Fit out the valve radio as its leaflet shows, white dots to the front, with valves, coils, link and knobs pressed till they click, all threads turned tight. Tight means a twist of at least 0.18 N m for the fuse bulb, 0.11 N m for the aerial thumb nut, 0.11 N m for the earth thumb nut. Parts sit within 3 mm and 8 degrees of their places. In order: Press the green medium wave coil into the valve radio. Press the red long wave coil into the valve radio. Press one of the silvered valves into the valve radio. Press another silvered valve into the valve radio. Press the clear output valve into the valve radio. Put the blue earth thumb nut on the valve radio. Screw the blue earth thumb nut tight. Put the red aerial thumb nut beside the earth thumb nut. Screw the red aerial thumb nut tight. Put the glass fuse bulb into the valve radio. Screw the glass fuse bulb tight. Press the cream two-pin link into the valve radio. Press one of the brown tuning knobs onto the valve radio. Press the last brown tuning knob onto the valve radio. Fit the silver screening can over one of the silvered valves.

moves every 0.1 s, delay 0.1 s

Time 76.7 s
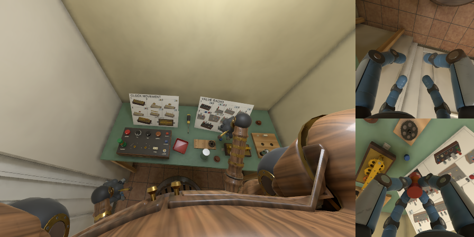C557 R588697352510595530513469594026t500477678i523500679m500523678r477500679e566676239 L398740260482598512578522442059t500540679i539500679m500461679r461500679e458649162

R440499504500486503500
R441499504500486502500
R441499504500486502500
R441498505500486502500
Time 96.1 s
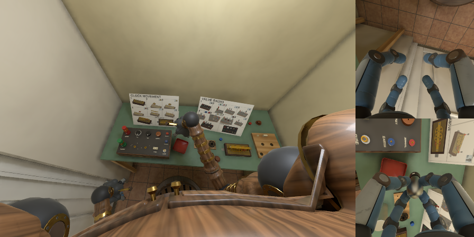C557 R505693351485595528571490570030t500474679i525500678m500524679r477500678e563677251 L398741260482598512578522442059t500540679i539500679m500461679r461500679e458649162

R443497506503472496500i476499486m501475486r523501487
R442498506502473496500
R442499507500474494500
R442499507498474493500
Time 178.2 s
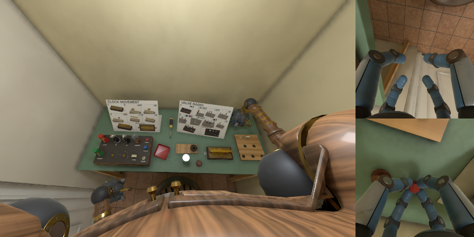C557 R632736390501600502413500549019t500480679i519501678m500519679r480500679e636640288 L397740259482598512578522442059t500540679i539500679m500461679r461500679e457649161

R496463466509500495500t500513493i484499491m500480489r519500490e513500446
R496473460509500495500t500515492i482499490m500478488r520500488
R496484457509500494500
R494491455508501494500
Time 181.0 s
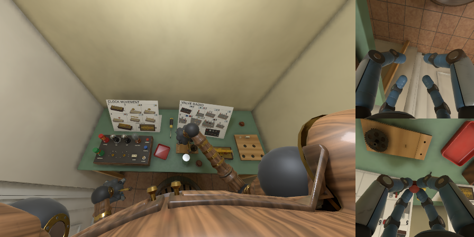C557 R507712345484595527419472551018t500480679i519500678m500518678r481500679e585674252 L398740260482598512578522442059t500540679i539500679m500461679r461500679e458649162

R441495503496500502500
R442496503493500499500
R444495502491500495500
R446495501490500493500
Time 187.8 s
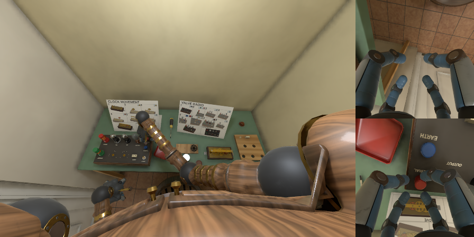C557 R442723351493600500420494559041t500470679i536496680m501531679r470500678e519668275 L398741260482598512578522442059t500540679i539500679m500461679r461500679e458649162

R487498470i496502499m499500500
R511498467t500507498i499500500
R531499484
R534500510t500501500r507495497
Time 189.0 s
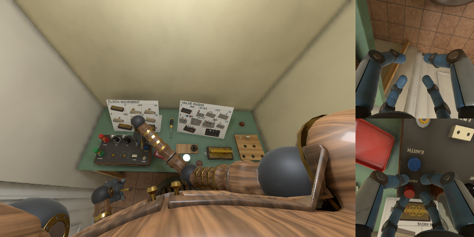C557 R441722341493600501420494560041t500470679i530500679m500530679r464504681e521669272 L399741259482598512578522442059t500540679i539500679m500461679r461500679e459649161

R516500528m499500500r504498499
R491501533m495493498r501500500
R472500515m496494498
R469498489i494505498m499498499
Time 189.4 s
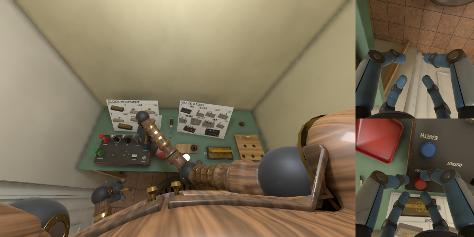C557 R442723351493600500420494559041t500470679i536495681m501531679r470500679e519668275 L398741260482598512578522442059t500540679i539500679m500461679r461500679e458649162

R487499470i496503498m499500500
R511498466i499501499
R530499484t500503499
R534500510r507495498
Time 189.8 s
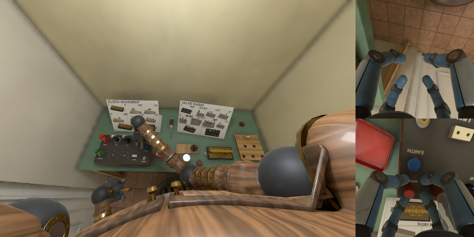C557 R441722341493600501420494560040t500470679i530500678m500530679r463505681e520669272 L399741259482598512578522442059t500540679i539500679m500461679r461500679e459649161

R516500528t500500501r505497498
R491502533t500499500m495493497r501499499
R472500515m496494497r500499500e468486510
R469498489i494505498m499498499
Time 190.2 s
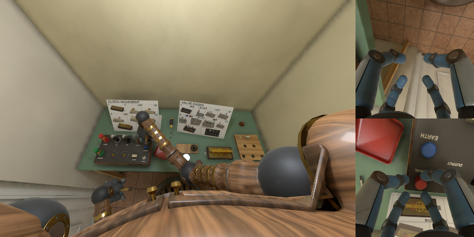C557 R442723351493600500420495560042t500470679i537496681m501531679r470500678e519668275 L398741260482598512578522442059t500540679i539500679m500461679r461500679e458649162

R486498470i495502499m499500500
R511498467t500507498i499500500
R531499485
R534500510t500501500r507495497
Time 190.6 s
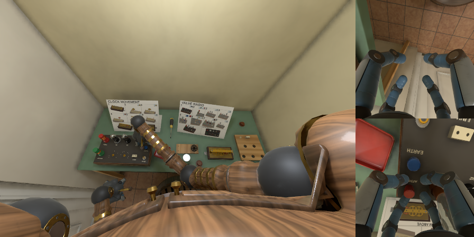C557 R441722341493600501420494560041t500470679i530500679m500530678r463505681e520669272 L399741259482598512578522442059t500540679i539500679m500461679r461500679e460649161

R524500522r505497498
R514502515m495493498r501499499
Rm495490497r500499500
Rm498496499
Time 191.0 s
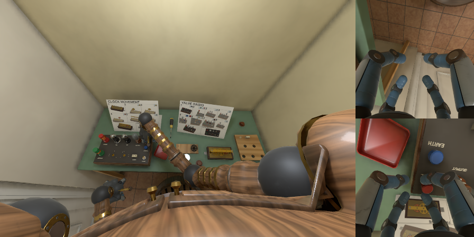C557 R449723347493600500420494560042t500470679i530500679m501532679r470500678e524670272 L398741259482598512578522442059t500540679i539500679m500461679r461500679e459649161

Rm499499500
hold
hold
R502499500
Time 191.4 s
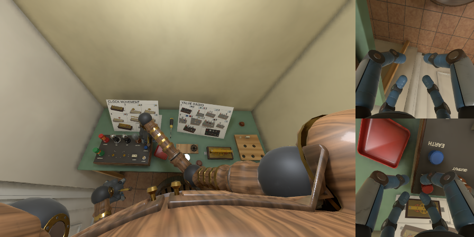C557 R449723347493600500420494560040t500470679i530500679m500530679r470500678e524670273 L398741260482598512578522442059t500540679i539500679m500461679r461500679e459649162

hold
hold
hold
R486499511
R471500518
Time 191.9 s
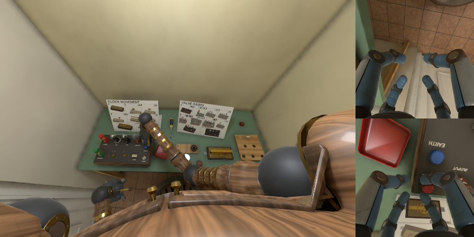C557 R449722347493600500420494560040t500470679i530500679m500530679r470500678e524670272 L398741259482598512578522442059t500540679i539500679m500461679r461500679e459649161

R466499501i499504500
R475499479i494506498
R499499468i497503499
R523498473t500505498
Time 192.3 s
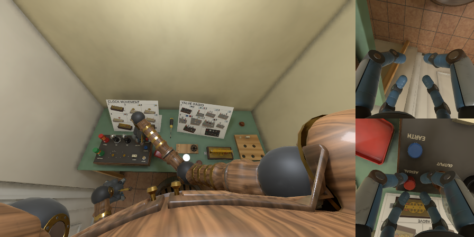C557 R437723346494600500420495560044t500466680i531498679m500530679r470500678e516666274 L398741259482598512578521442059t500540679i539500679m500461679r461500679e459649161

R535500497i500501500
R528500520r507495498e505501503
R504501532t500499500r502499499
R480501526t500499500m494491497r501500500
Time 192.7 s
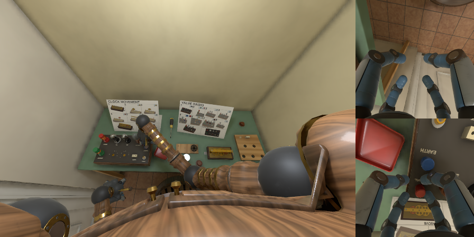C557 R446722346492600501420493559048t500470678i530500679m507538681r469500679e523670272 L398740260482598512578522442059t500540679i539500679m500461679r461500679e459649162

R470499502i498504500m498497499
R475498479i493508498
R499498467i497502499
R523498472t500506499
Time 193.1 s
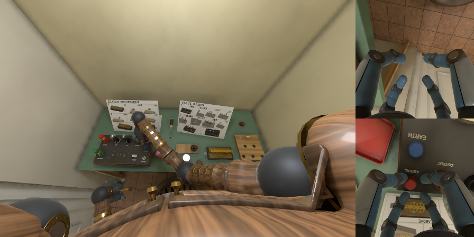C557 R437723346494600499420495560045t500465680i531500679m500530679r470500679e515666274 L398741259482598511578521442059t500540679i539500679m500461679r461500679e459649161

R535501496t500502500
R529501519r507495497
R506501519m496497499r502499499
R487501507499498500500m493491497
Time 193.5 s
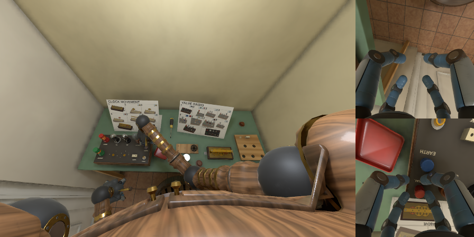C557 R446722345492600501420493559048t500470679i530500679m510538681r469500679e524670272 L398741260482598512578522442059t500540679i539500679m500461679r461500679e459649162

R486500499497482505500m496494497
R497500500494466511500m498498499
R503500501495470510500m499500500e501500507
R503499500498486505500
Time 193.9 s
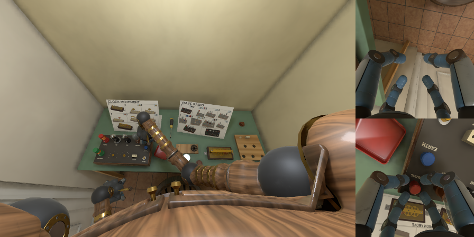C557 R442723346486599493408490537039t500470679i530500679m499529678r470500678e522669275 L399741259482598512578521442059t500540679i539500679m500461679r461500679e459649161

hold
hold
Rt500501500
Rt500505500i495500500m500496500r504500500
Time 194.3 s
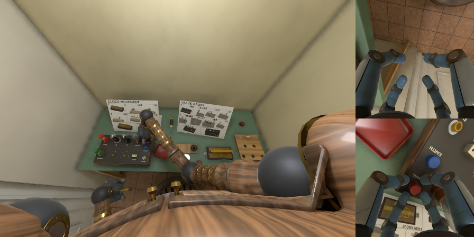C557 R442723346483598489404486525040t500470679i530500679m500530678r470500678e521669276 L398740259482598512578522442059t500540679i539500679m500461679r461500679e459649161

hold
Rt500505500i495500500m500496500r504500500
Rt500505500i495500500m500495500r504500500
Rt500505500i495500500r504500500
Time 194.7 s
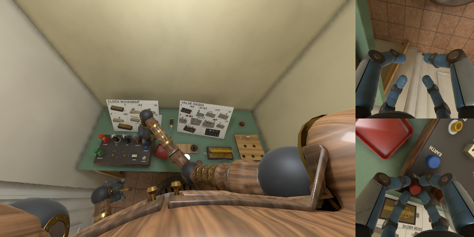C557 R442723346483598489404486525031t500475679i525500679m500526679r473500679e521669276 L398740259482598512578522442059t500540679i539500679m500461679r461500679e459649161

Rt500505500i495500500m500495500r505500500
Rt500505500i495500500m500495500r505500500
Rt500505500i494500500m500499500r505500500
Rt500501499i498500499m500498499r501500499
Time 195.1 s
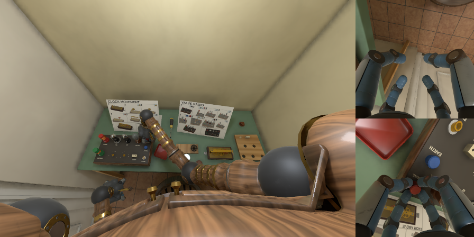C557 R442723346483598489404486525022t500481679i521500679m500523679r478500679e521669276 L398740259482598512578522442059t500540679i539500679m500461679r461500679e459649161

Rt500508495i487500493m500487493r511500494
Rt500515490i477500485m500476486r522500487
Rt500520487i471500480m500470481r528500482
R502499499500510500500t500519488i471500481m500471482r527500483
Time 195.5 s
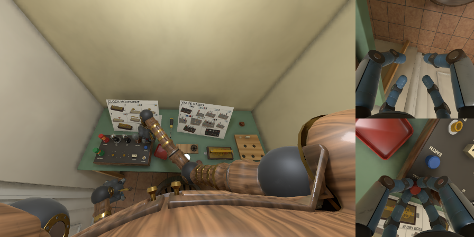C557 R442723346483598489404486525019t500482678i519500679m500521679r480500678e521669276 L398740259482598512578522442059t500540679i539500679m500461679r461500679e459649161

R502499499500525501500
R501498498500532501500t500518489m498471482r525499484
R501498498500530500500m495471482
R501498499500525500500t500515492i476505485m493475485r521496488
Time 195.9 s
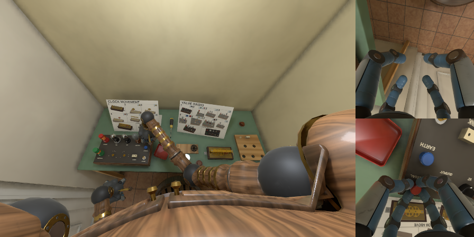C557 R442723346480598494416486553018t500483678i519497678m504521678r481503677e524670273 L398740259482598512578522442059t500540679i539500679m500461679r461500679e459649161

R501498500500520501500t500512493i480508488m492477487r518494489
R502498500500515501500i480510488m491477487r518492489
R502498500500512501500t500514492i477511486m491475485r521492487
R502498500500510500500t500516490i475512483m490472482r524492485
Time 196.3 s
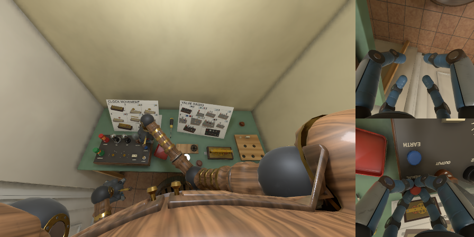C557 R442723346480598500436486576018t500484678i518495678m505521678r481504677e527671270 L398740260482598512578522442059t500540679i539500679m500461679r461500679e459649162

R502498500500508500500t500517490i473513482m490471481r525492484
R502498500500507500500m489470481
R502498501501506500500i474514482r525491484
R502498501501504500500
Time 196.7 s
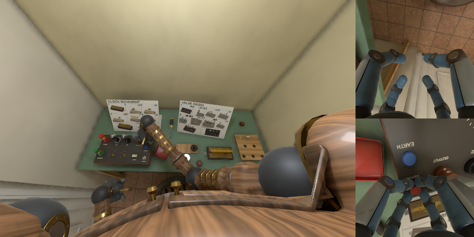C557 R442723346480598503447487584017t500484677i517495678m504521678r481503677e527672270 L398740260482598512578522442059t500540679i539500679m500461679r461500679e459649162

Rt501516490i474515482m489470481r525490484
R502498501500501501500
Rt501516490i474516482m488470480
Rt501515491i474514483m490470481r525493484
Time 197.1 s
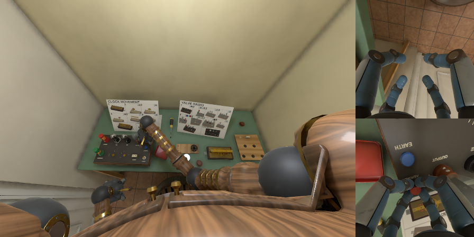C557 R442723346480598504449486585017t500484677i518496678m504521679r481502677e528672269 L398740260482598512578522442059t500540679i539500679m500461679r461500679e459649162

Rt500507496i487504493m496485492r512496493
Rt500499500i500499500m500499500r500501500
Ri501500500m500501500r499500500
Rt500499500i501502500m499502500r498500500
Rt500499499i501502499m499502499r498500499
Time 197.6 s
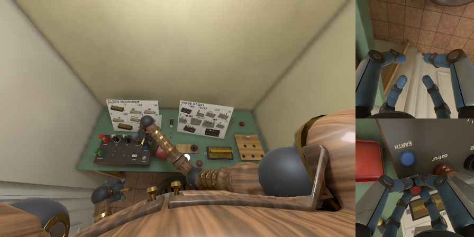C557 R442723346480598504450486585021t500482678i520494679m505523679r480502678e528672269 L398740260482598512578522442059t500540679i539500679m500461679r461500679e459649162

Rt500498499i502502499m499503499r496500500
Rt500490500i509504499m497508500r491499501
Rt500489501i510505500m497507501
Rt500492501i508505500m497504500
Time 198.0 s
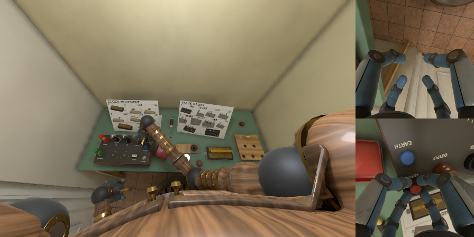C557 R442723346480598504450486585032t500476678i525497678m503528678r475501678e528672269 L398740260482598512578522442059t500540679i539500679m500461679r461500679e459649161

Ri503502501m498501500
R501495499r499499501
R501488499i499500501
R510484497
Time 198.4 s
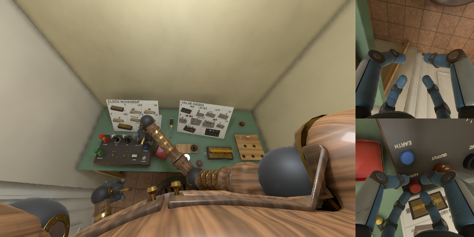C557 R442721346480598504450486585040t500470678i531500679m501530679r470500679e528672269 L398740260482598512578522442059t500540679i539500679m500461679r461500679e459649161

R524485493501500500500
R524491492
R512496495
R503499499500500500500
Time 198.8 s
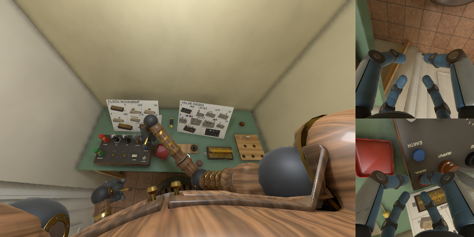C557 R449716344479598505450485585040t500470678i530500679m500530679r470500679e534674268 L398740260482598512578522442059t500540679i539500679m500461679r461500679e459649162

R500500500
hold
R502500500
R506500501
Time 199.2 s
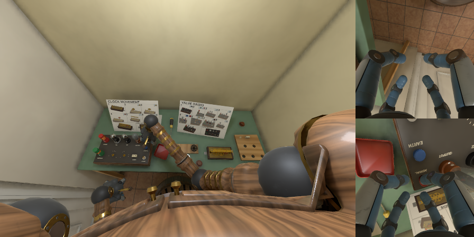C557 R449716344479598505450485585040t500470678i530500679m500530679r470500679e534674268 L398741260482598512578522442059t500540679i539500679m500461679r461500679e459649161

R512501504501500500500
R518502508502500500500
R524503511502500499500
R530504513503500499500
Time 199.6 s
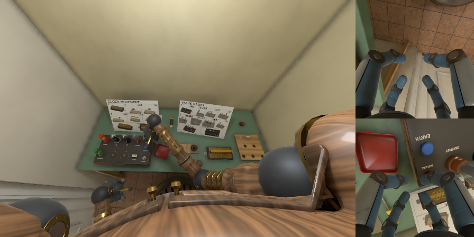C557 R455717347480598507450484585040t500470678i530500679m500530679r470500679e537674268 L398740260482598512578522442059t500540679i539500679m500461679r461500679e459649162

R536504515504500499500
R543505516504500498500
R548505515504500498500
R553504514504500498500
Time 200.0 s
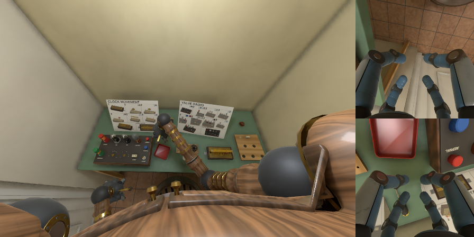C557 R471720354482598512449480584040t500470678i530500679m500530679r470500679e546676267 L398740260482598512578522442059t500540679i539500679m500461679r461500679e459649161

R556504512505499497500
R559504509505499496500
R562503506504499496500e534500484
R563502503504499496500e533499481
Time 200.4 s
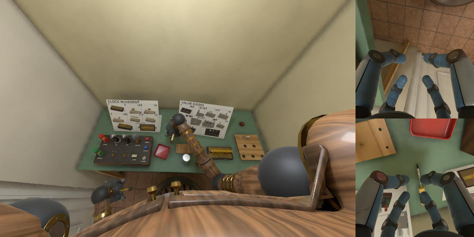C557 R496721359486597519447477582040t500470678i530500679m500530679r470500679e560677263 L398740259482598512578522442059t500540679i539500679m500461679r461500679e458649161

R562501499504499496500e534497478
R561500494504498495500e533496476
R560499491504498495500e530495473
R557499488503499495500e528494471
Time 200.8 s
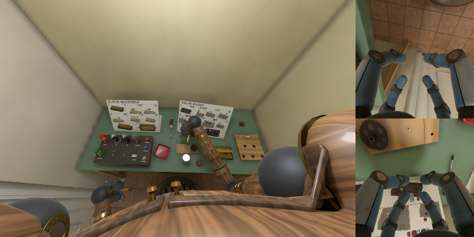C557 R524722359492597524444475579040t500470678i530500679m500530679r470500679e575676253 L398741260482598512578522442059t500540679i539500679m500461679r461500679e458649162

R553498484502499495500e525492471
R549496482502498496500e522491469
R545495481502498496500e519490469
R540496480501498496500e515490471
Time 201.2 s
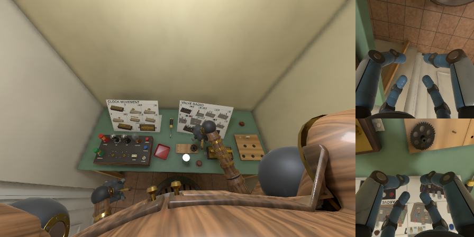C557 R547720352497596528440476576040t500470678i530500679m500530679r470500679e587673240 L398740260482598512578522442059t500540679i539500679m500461679r461500679e458649162

R535495480501499496500e512490472
R530495480500499496500e510490474
R526495481500499497500e507491477
R521496483500499498500e505492479
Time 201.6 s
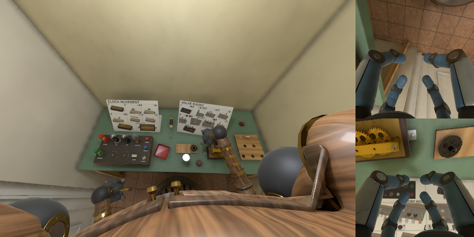C557 R562718344502596529437478575040t500470678i530500679m500530679r470500679e593668227 L398741260482598512578522442059t500540679i539500679m500461679r461500679e458649162

R517497486500499498500e504493483
R513497489500499498500e502494487
R509498492e501495490
R505498495e501497495
